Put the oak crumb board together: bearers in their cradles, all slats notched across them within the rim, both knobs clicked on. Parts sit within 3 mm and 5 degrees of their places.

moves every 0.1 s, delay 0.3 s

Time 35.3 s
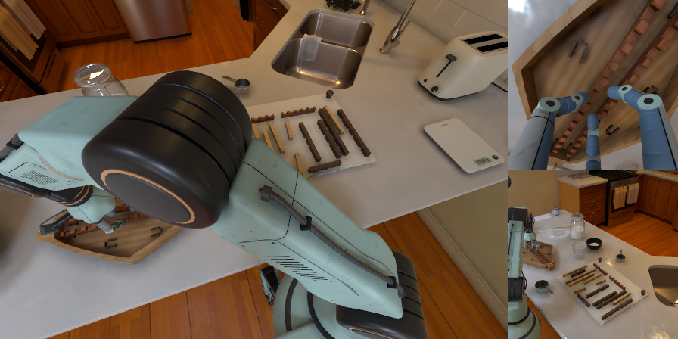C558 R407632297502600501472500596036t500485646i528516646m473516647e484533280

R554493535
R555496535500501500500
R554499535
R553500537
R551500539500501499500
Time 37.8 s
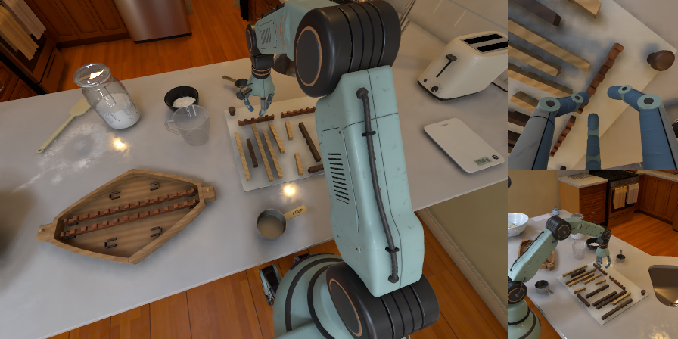C558 R500634400500600500476500597036t500485646i528516646m473516647e525538323

R500511498499498500500
R500514498
R500514500
R500512500
R500509500
R500505500
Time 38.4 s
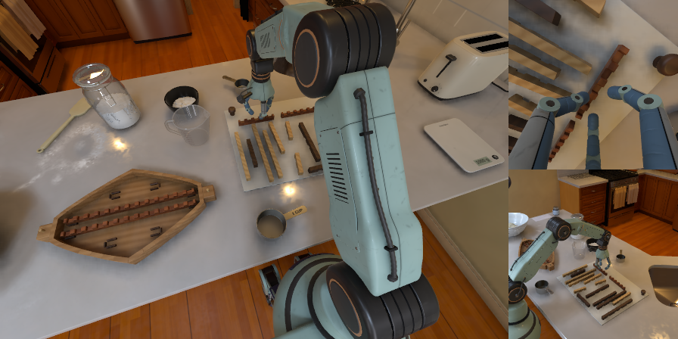C558 R500639399500600499475500597036t500485646i528516646m473516647e525540324

hold
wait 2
Rt500505500i497498500m503498500
hold
Rt500505500
Rt500506499
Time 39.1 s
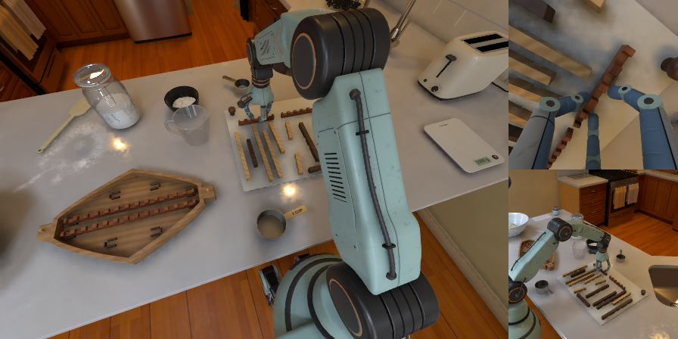C558 R500642399500600500475500597035t500486646i527516646m473516647e525541325

Rt500506499i498499500m502499499
Rt500506498i498498500
Rt500507498i497497500m502498499
Rt500509496i497495499m501496498
Rt500510495m501494498
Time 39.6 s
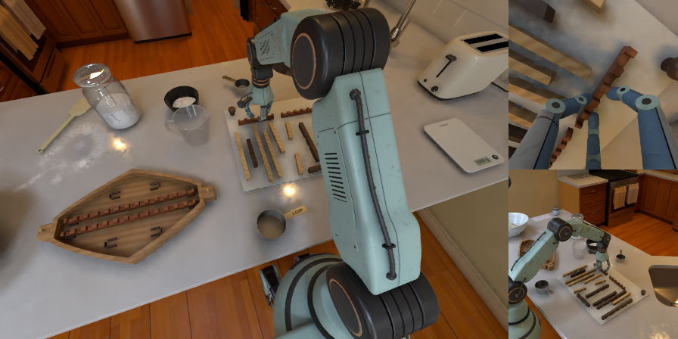C558 R500642399500600500475500597029t500491647i525516647m475516647e525541325

Rt500512493i497493498m501493498
hold
hold
R500489500t500503498i500498499m501497500
R499476498
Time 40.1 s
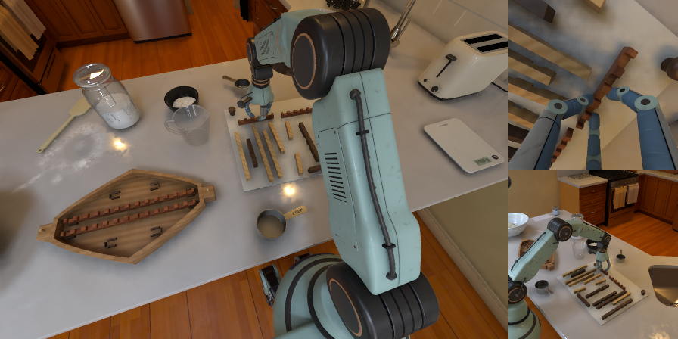C558 R500642399500600500475500597028t500493646i524516647m475516646e525541325

R496468491
R492467481m501497500
R486474465499500499500
R481483451498500499500
R478490443497500499500
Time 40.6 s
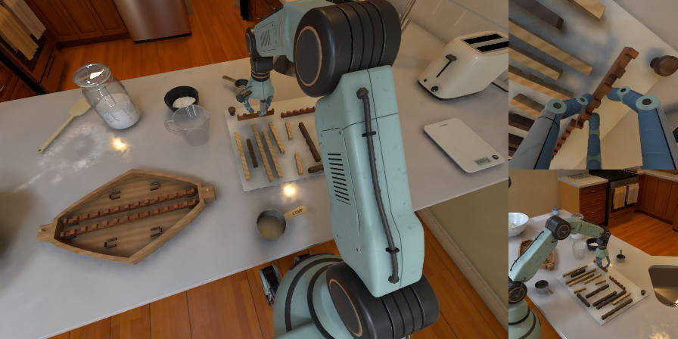C558 R499632396500600500475500597029t500492646i525517647m475516647e525534319

R476495441496500499500
R475499443495500499500
R474500443495500500500
R469500445496500500500
R464500449496499499500
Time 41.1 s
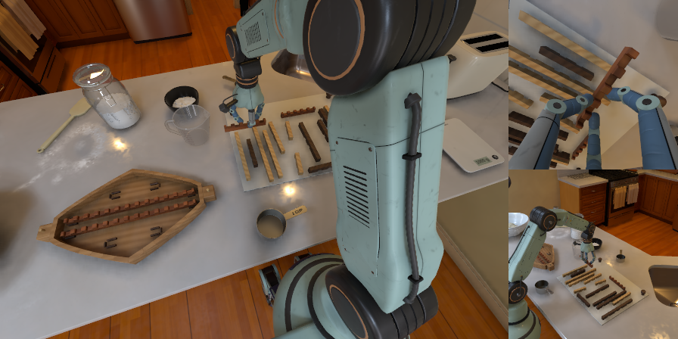C558 R488625368502600496475504597029t500492646i525517647m475516647e523520302

R458501454496499499500
R453501459496500500500
R448501465495500500500
R444501471495500500500
R440502478496500499500
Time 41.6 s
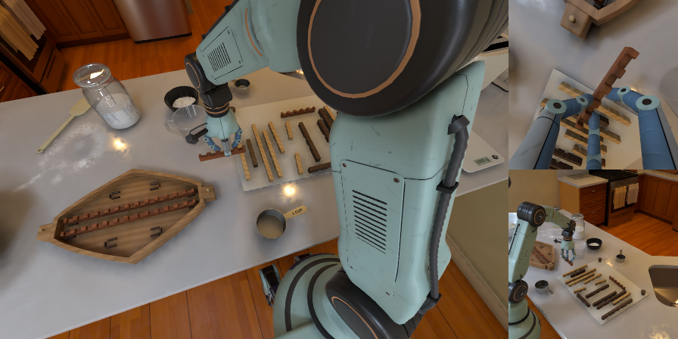C558 R467625338503599489474511596029t500492646i525517647m475516647e518517292

R438501483496500500500
R438501487496500500500
R438502490496500500500
R439505491497500500500
R442508492498500500500
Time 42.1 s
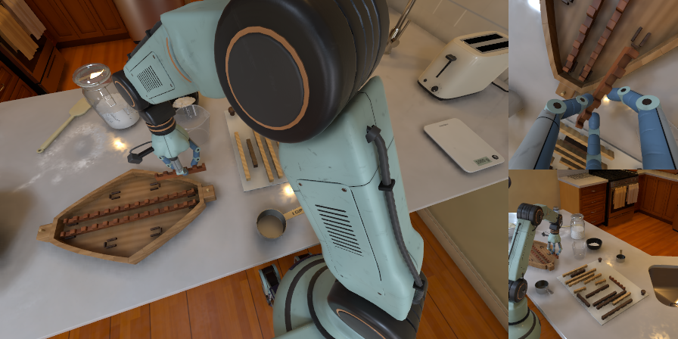C558 R438625326505598483474518595029t500492646i525517647m475516647e499528294

R451512493
R462516494499500501500
R478518497
R492519500
R499512500
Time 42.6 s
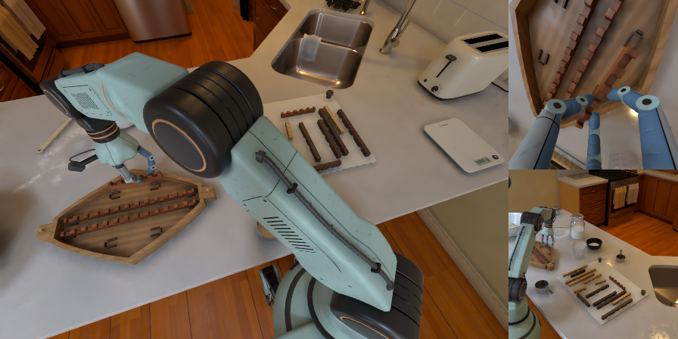C558 R409629321507597479474522594029t500492646i525517647m475516647e479549296

R500504500
hold
hold
hold
R500502500502500501500
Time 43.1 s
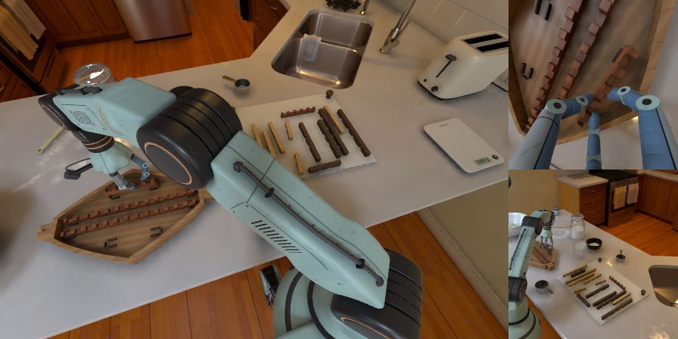C558 R405635321506597478474523594029t500492646i525517647m475516647e477552297

R500505500503499502500
R500506500
R500505500501499500500
R500505500501500500500
R500505500
R500504500
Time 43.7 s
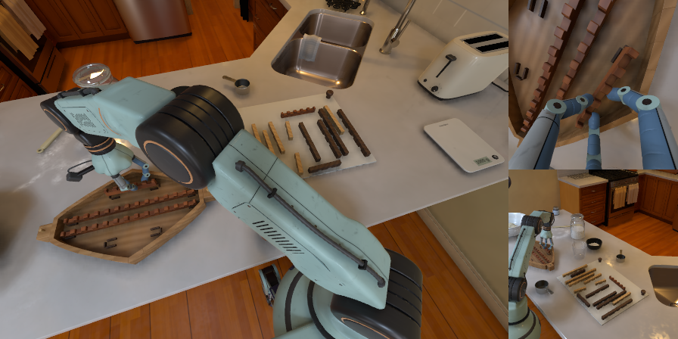C558 R405637321505598481473520594029t500492646i525517647m475516647e477551296

R500503500
R499502500
hold
R500501502
R500501503
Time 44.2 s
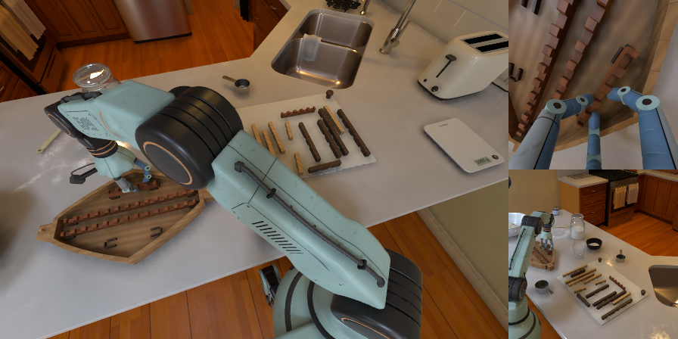C558 R405639321505598482473519594029t500492646i525517647m475516647e477551296

R500501501503500501500
R500501498507500502500
R501502496510500503500
R501503496512500503500
R500501497509500502500
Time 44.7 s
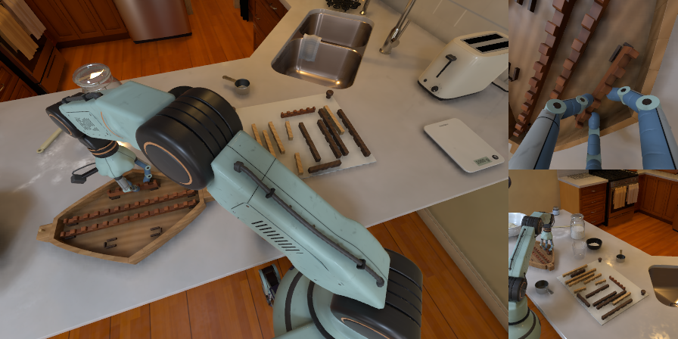C558 R405640321504599485473516595029t500492646i525516647m475516647e478549295

R500500498
hold
hold
Rt500496499i502501500m498501500
Ri504502500m496502500
